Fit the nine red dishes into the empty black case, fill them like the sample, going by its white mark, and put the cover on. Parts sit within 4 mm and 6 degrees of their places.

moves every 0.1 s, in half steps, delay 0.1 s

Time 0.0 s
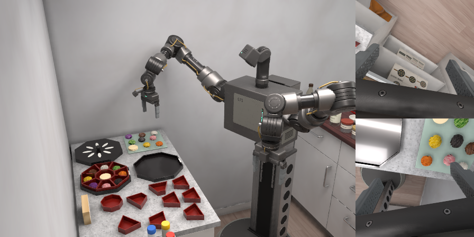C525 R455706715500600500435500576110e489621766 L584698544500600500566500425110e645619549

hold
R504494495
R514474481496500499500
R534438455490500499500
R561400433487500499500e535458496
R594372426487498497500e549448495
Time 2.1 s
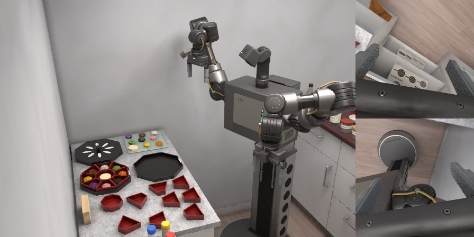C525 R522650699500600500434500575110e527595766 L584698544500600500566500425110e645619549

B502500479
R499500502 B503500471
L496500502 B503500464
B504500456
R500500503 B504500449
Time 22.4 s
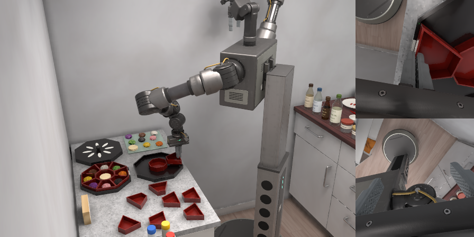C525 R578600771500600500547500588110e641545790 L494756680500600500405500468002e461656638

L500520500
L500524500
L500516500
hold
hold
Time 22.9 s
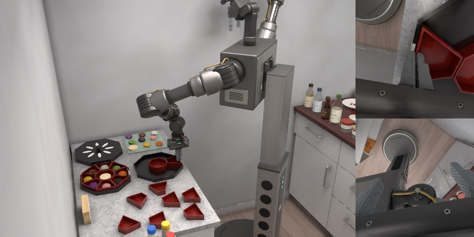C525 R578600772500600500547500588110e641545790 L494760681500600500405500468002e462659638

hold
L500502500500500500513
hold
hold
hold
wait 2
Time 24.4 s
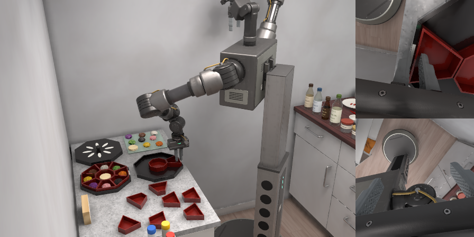C525 R578600772500600500547500588110e641545790 L494760680500600500405500468015e462659638

L507456474
L518464446e492474464
L527482415
L532496393
L536504383
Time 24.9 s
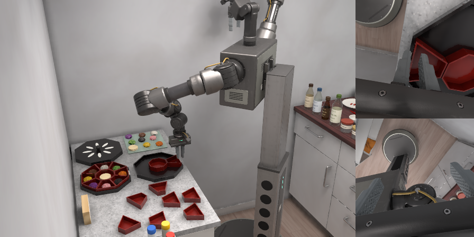C525 R578600772500600500547500588110e641545790 L497752670500600500405500468015e460654629

L534504381
L536506383
L536506383
L536504383e568480352
L536504383e582466351
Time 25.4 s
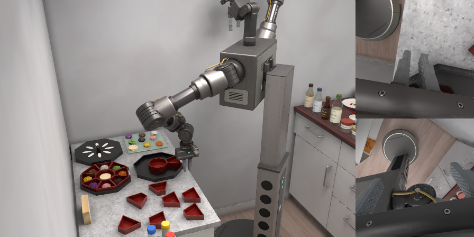C525 R577600772500600500547500588110e641545790 L506753639500600500405500468015e470655595

L536504383
L533504386
L526502406
L519502429
L510500464
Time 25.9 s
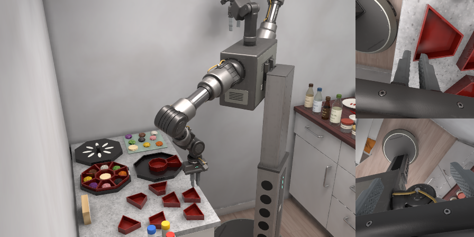C525 R578600771500600500547500588110e641545790 L515754609500600499405500468015e493644562

L502500489
hold
L500500500
L501502498
L500514500
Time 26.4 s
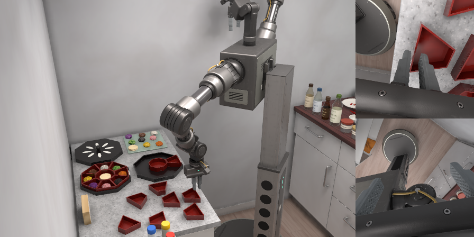C525 R577600772500600500547500588110e641545790 L516754604500600500405500468015e497641558

L500528503
L500534503
L499534502
L498520499
L500506500
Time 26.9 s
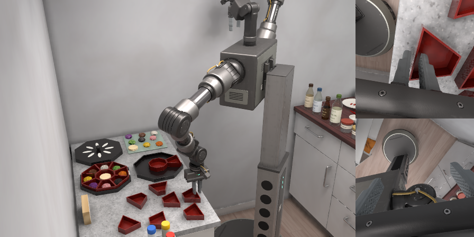C525 R578600772500600500547500588110e641545790 L516761604500600500405500468015e495646561

hold
hold
L500500500500500500485
hold
hold
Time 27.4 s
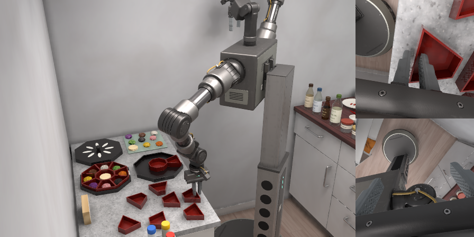C525 R578600772500600500547500588110e641545790 L516762604500600500405500468015e494646561

hold
hold
hold
L500468500
L496440505500506500500
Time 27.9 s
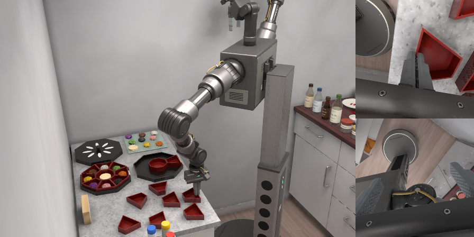C525 R578600772500600500547500588110e641545790 L516761604500600500405500468002e494646561

L472434529500534500500
L444444552500564500500
L424468569500586500500
L412492577497598500500
L410506578497602500500
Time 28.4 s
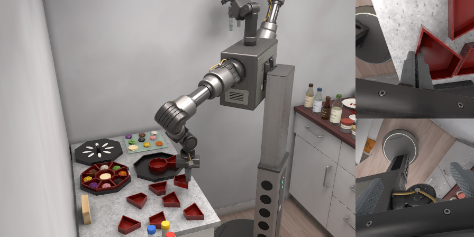C525 R578600771499600500547500588110e641545790 L504748615500600501402500518002e491641562

L413506578499602502500
L415506580502598501500
L413504581502594501500e442506585
L425502570500574500500
L441502555499552502500
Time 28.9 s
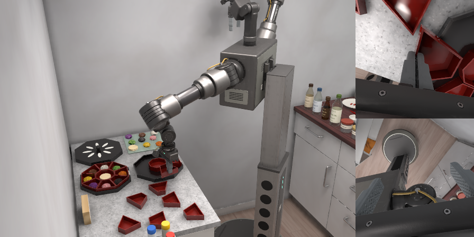C525 R578600771499600500547500588110e641545790 L481750636500600500453500588002e474646583

L467502532502526501500
L489500509502508501500
hold
hold
hold
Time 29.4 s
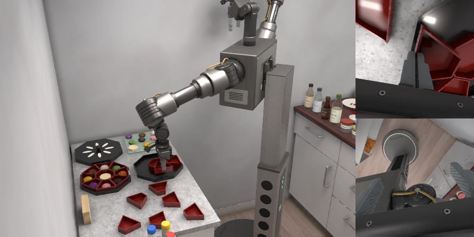C525 R578600771500600500547500588110e641545790 L475750642500600500469500595002e469646591

L499500502
L499510502
L500526500
L500530500
L497520503
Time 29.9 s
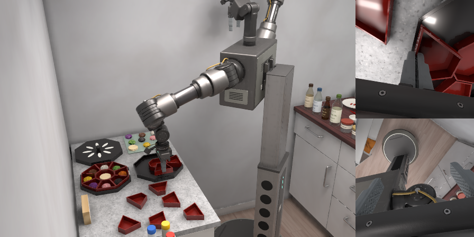C525 R578600772500600500547500588110e641545790 L475753642500600500468500595002e470648591

L498514506
L499516504
L500520503
L500522500
L500518500
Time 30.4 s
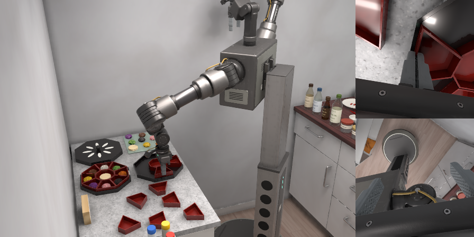C525 R578600772500600500547500588110e641545790 L475758643500600500468500595002e470651593

L501510498
hold
hold
hold
L500502500500500500513
hold
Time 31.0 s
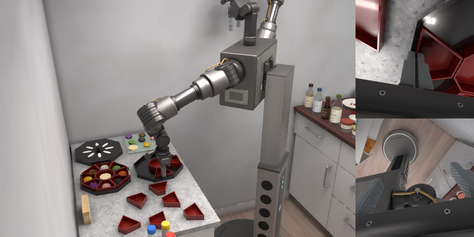C525 R578600772500600500547500588110e641545790 L475760642500600500468500595002e470653593

hold
hold
hold
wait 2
L500480500
L497462495
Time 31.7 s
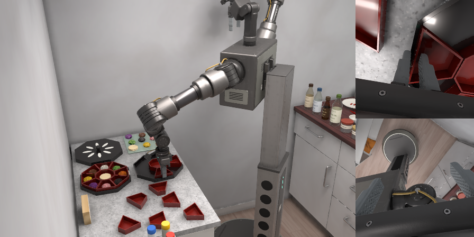C525 R578600772500600500547500588110e641545790 L475760642500600500468500595015e470653593

L488462465
L476474436
L471490421
L472504425
L483506453
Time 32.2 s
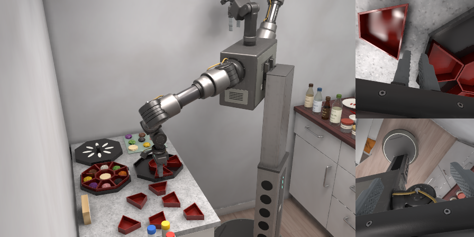C525 R578600772500600500547500588110e641545790 L470753631500600500468500595015e474646582

L493502483
hold
hold
L500500500
hold
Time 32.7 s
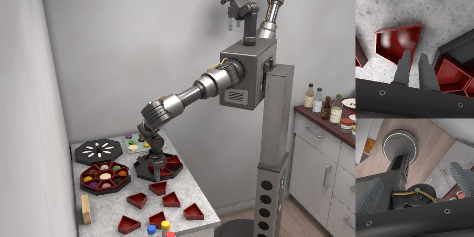C525 R578600772500600500547500588110e641545790 L468754625500600500468500595015e477645578

L501508498e495498506
L503522500498500499500
L502532501
L500536503
L500526500
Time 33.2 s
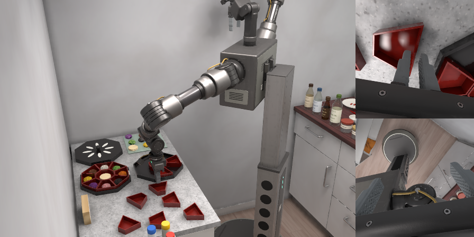C525 R578600771500600500547500588110e641545790 L468758625500600500468500595015e476646581

L500512500
hold
hold
hold
L500500500500500500485
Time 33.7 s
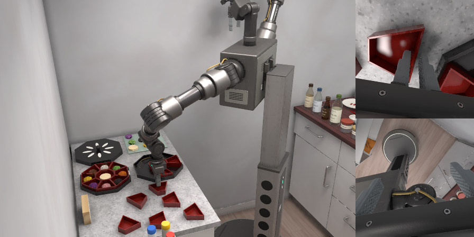C525 R578600771500600500547500588110e641545790 L468762625500600500469500595015e475648582

hold
hold
hold
hold
hold
